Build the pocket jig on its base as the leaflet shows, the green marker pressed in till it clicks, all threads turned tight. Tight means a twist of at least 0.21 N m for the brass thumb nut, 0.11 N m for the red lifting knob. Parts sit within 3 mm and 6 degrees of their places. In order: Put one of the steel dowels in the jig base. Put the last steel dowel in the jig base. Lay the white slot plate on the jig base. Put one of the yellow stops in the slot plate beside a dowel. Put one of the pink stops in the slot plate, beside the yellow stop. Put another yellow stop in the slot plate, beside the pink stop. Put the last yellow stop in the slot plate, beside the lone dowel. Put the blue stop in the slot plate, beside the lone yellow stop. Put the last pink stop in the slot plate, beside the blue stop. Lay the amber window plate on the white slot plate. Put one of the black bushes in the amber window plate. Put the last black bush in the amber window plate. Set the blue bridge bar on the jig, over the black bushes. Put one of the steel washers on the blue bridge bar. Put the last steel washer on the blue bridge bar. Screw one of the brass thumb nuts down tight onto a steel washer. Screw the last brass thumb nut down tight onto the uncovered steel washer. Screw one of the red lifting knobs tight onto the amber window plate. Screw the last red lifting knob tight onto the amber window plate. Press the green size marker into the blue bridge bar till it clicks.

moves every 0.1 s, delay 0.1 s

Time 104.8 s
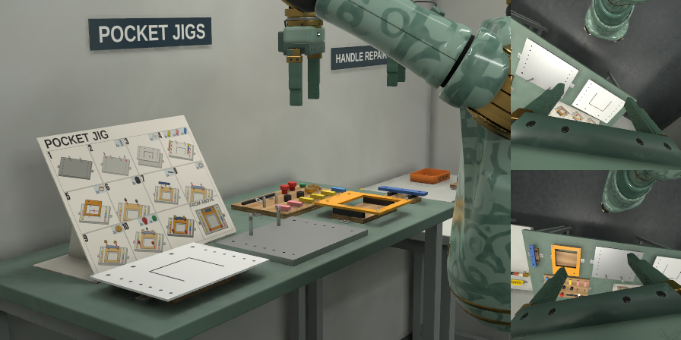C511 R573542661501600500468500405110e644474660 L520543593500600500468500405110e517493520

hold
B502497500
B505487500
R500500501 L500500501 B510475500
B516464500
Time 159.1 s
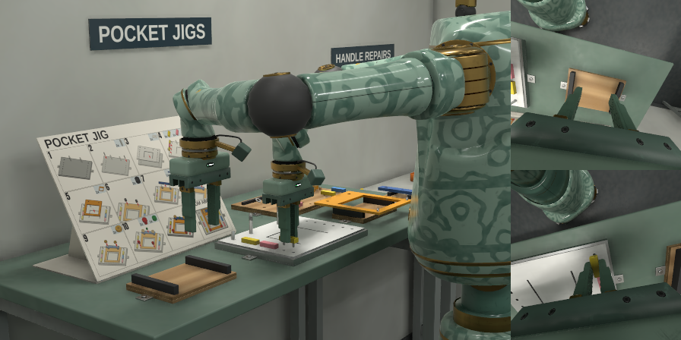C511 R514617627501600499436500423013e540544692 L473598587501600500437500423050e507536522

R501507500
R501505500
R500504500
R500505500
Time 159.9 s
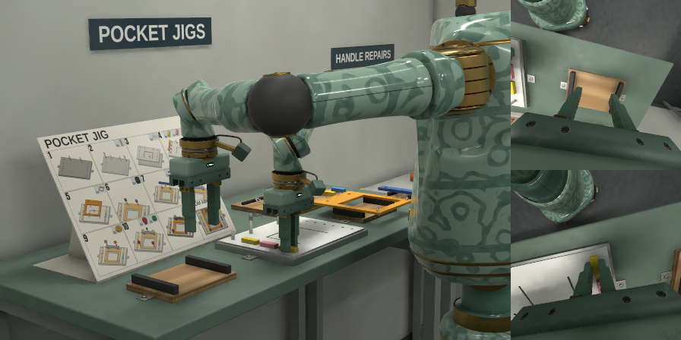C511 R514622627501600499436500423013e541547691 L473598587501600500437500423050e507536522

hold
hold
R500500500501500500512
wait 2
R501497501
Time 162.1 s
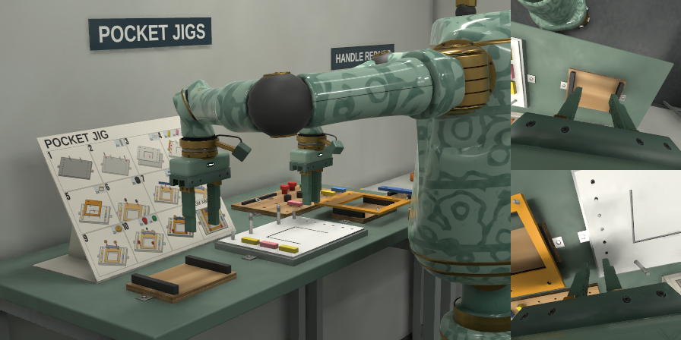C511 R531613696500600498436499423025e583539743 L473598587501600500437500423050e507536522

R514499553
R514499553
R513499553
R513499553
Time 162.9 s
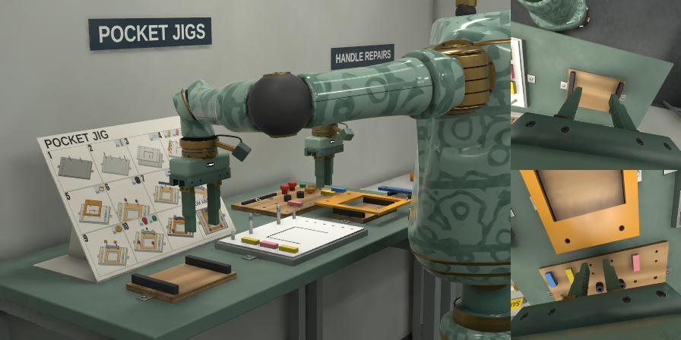C511 R542613742499600498436498423025e611537750 L473598587501600500437500423050e507536522

R508509533500501500500
R505512520
R502509509
hold
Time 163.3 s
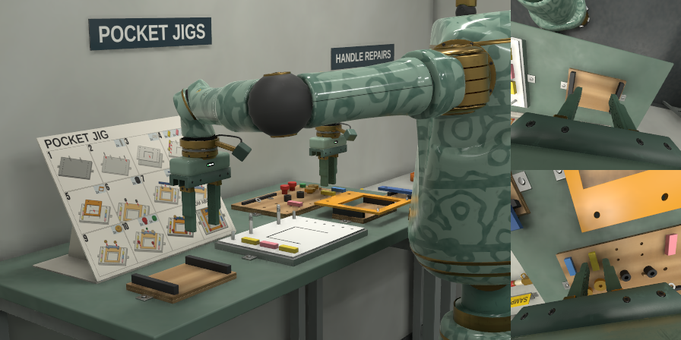C511 R546616756499600498435498424025e614538750 L473598587500600500437500423050e507536522

hold
R501499499
R501500499
R500505499
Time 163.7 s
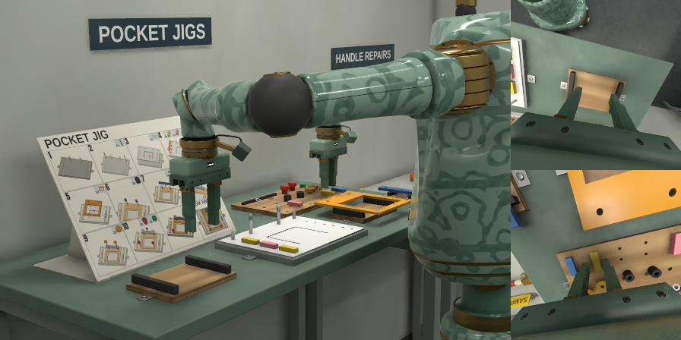C511 R546617757499600499435498424025e614538750 L473598587501600500437500423050e507536522

R500510499
R500511500
R501510500
hold
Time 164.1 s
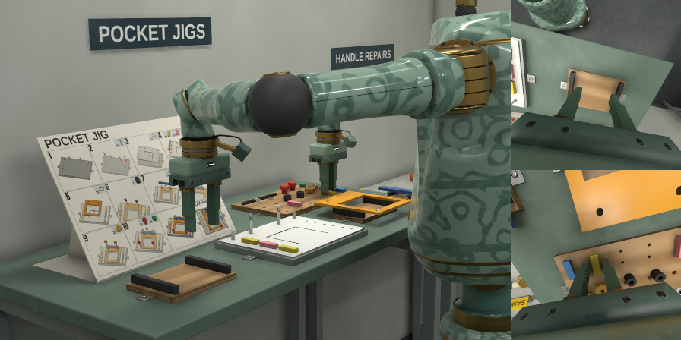C511 R546621757499600499435498424025e613539749 L473598587501600500437500423050e507536522

hold
hold
R500500500500499500484
hold
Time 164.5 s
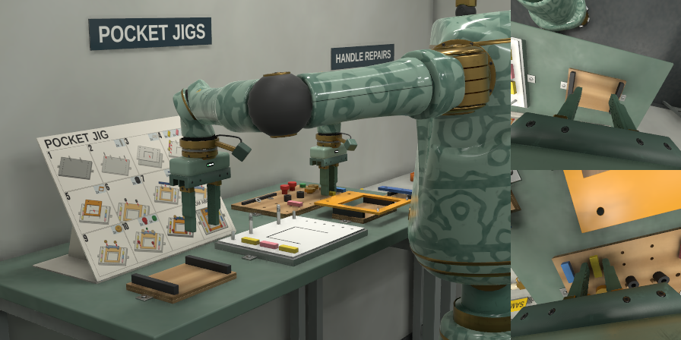C511 R546622757499600499436498424025e612540749 L473598587501600500437500423050e507536522

hold
hold
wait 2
R500493498
R500481495
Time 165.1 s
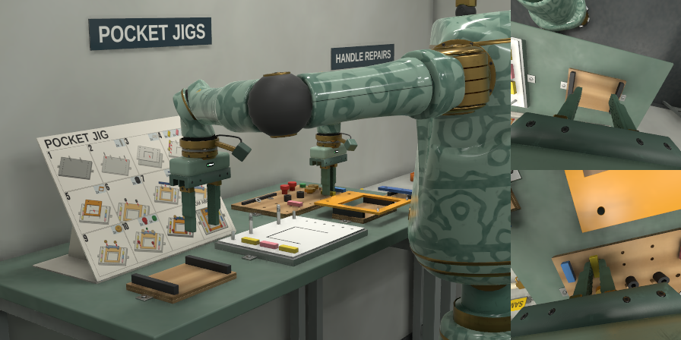C511 R546622757499600499436499423013e612540749 L473598587501600500437500423050e507536522

R497476484
R493480467
R489487454
R487493448
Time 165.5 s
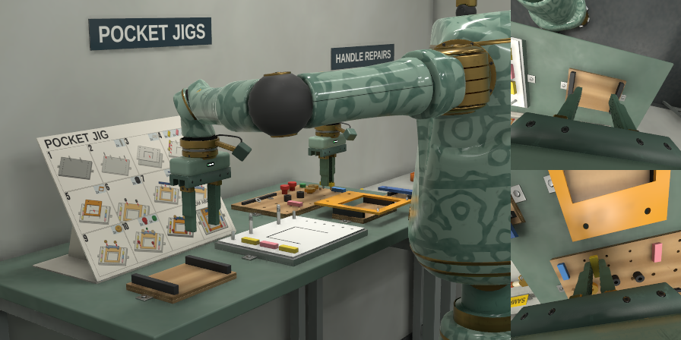C511 R544614747499600499436499423013e613538750 L473598587500600500437500423050e507536522

R488496446
R488498445e473500497
R488498445e470499496
R488498446
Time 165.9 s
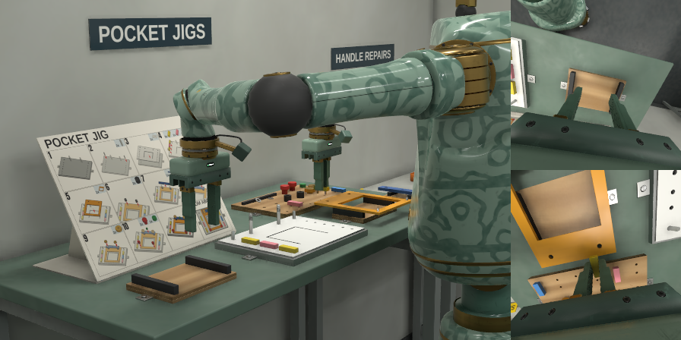C511 R539612724500600499436499423013e605538749 L473598587501600500437500423050e507536522

R488499445
R488500445
R489501447
R489503452
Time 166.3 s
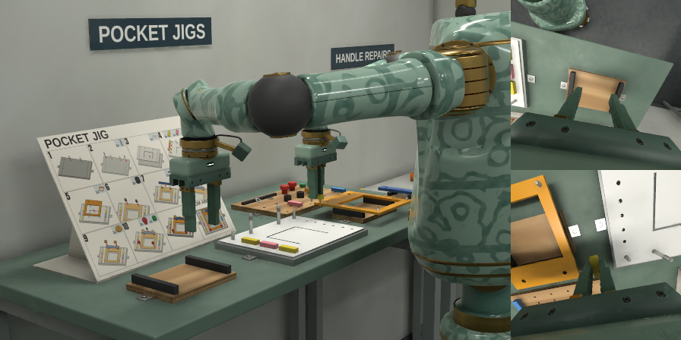C511 R533612700500600499436499423013e589539745 L473598587500600500437500423050e506537522

R492507461
R495511475
R498510487
R499505495
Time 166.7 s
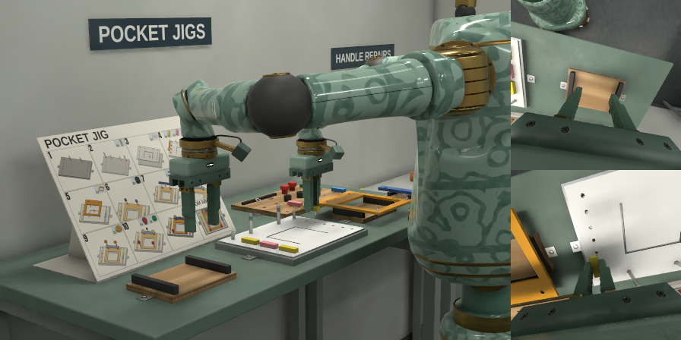C511 R530616686501600499436499423013e576542739 L473598587501600500437500423050e506537522

hold
hold
hold
R501504501
R501507501501500500500
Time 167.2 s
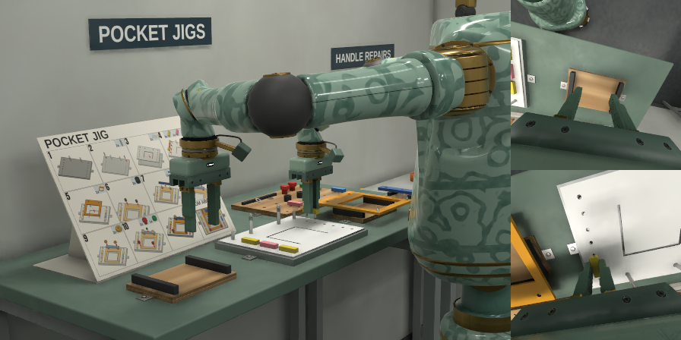C511 R530616685500600498436499423013e575542738 L473598587501600500437500423050e506537522

R500507500
R500505500
R500504500
R501505500
